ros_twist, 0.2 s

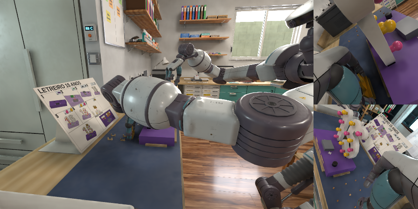R 700 -295 218, 2 0 -100, 77 64 1, 14, tips 22 34 153, 23 82 155, 9 54 92. L 885 88 37, 1 1 -100, -9 100 1, 31, tips 22 -22 153, 22 -94 154, 8 -54 90. Base. Camera 683 716 354, 12 -96 -27, -99 -13 0

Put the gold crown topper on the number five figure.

right_twist: {linear: {x: 0.000, y: 0.000, z: 0.000}, angular: {x: 0.00, y: 0.00, z: 0.00}}
right_gripper: {position: 0.014}
right_thumb: {thumb_x: 0.000, thumb_y: 0.000, thumb_z: 0.000}
right_index: {index_x: 0.000, index_y: 0.000, index_z: 0.000}
right_middle: {middle_x: 0.000, middle_y: 0.000, middle_z: 0.000}
left_twist: {linear: {x: 0.000, y: 0.000, z: 0.038}, angular: {x: 0.00, y: 0.00, z: 0.00}}
left_gripper: {position: 0.016}
left_thumb: {thumb_x: 0.001, thumb_y: -0.010, thumb_z: -0.001}
left_index: {index_x: 0.001, index_y: 0.017, index_z: -0.001}
left_middle: {middle_x: 0.003, middle_y: 0.000, middle_z: -0.017}
cmd_vel: {linear: {x: 0.000, y: 0.000}, angular: {z: 0.00}}
